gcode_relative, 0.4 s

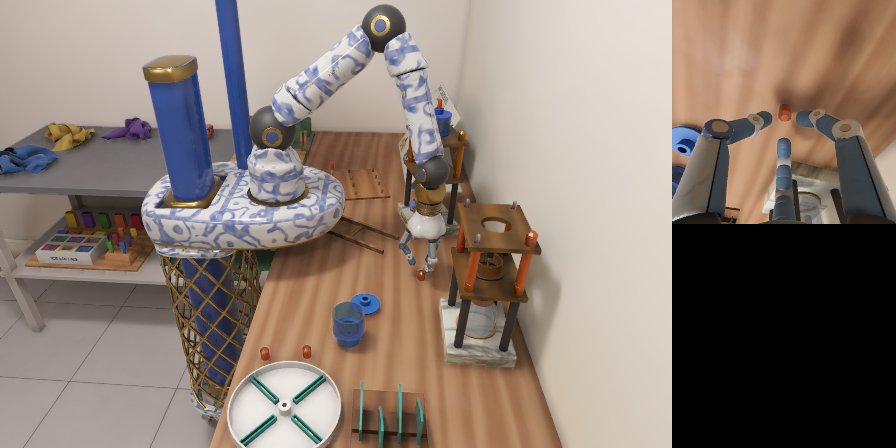R 435 -93 56, 0 -2 -100, 98 -22 0, 33, tips 0 -24 147, 21 12 147, -21 12 147. Base. Camera 287 -1049 762, -6 85 -53, 100 7 -1

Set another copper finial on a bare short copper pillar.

G91 G1 X-0.3 Y0.9 Z-31.4
